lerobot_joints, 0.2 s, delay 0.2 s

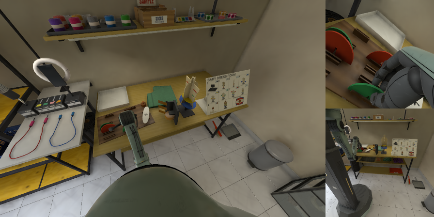R joints -14 13 120 0 -94 0, 594 151 873, 3 1 -100, 97 25 4, 14, tips 20 40 148, 31 72 150, 8 73 149, -14 48 80. Torso joints 564. Base. Head -11 48. Camera 108 -15 1543, 66 -13 -74, -19 -98 0
{"j1.pos": -14.1, "j2.pos": 13.2, "j3.pos": 120.0, "j4.pos": 0.4, "j5.pos": -94.3, "j6.pos": -0.3, "grip.pos": 12, "thumb_x.pos": 19.7, "thumb_y.pos": 39.9, "thumb_z.pos": 148.2, "index_x.pos": 30.8, "index_y.pos": 72.4, "index_z.pos": 149.7, "middle_x.pos": 7.9, "middle_y.pos": 73.0, "middle_z.pos": 149.5, "ring_x.pos": -13.8, "ring_y.pos": 48.2, "ring_z.pos": 79.9, "t1.pos": 564.5, "forward.pos": 0.0, "left.pos": 0.0, "turn_left.pos": 0.0, "pan.pos": -10.9, "tilt.pos": 47.9}

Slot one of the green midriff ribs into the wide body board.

{"j1.pos": -14.2, "j2.pos": 13.2, "j3.pos": 120.0, "j4.pos": 0.4, "j5.pos": -94.1, "j6.pos": -0.3, "grip.pos": 5, "thumb_x.pos": 19.7, "thumb_y.pos": 43.9, "thumb_z.pos": 148.2, "index_x.pos": 30.8, "index_y.pos": 67.4, "index_z.pos": 149.8, "middle_x.pos": 7.9, "middle_y.pos": 69.0, "middle_z.pos": 149.5, "ring_x.pos": -13.8, "ring_y.pos": 48.2, "ring_z.pos": 79.3, "t1.pos": 564.5, "forward.pos": 0.0, "left.pos": 0.0, "turn_left.pos": 0.0, "pan.pos": -10.9, "tilt.pos": 47.9}
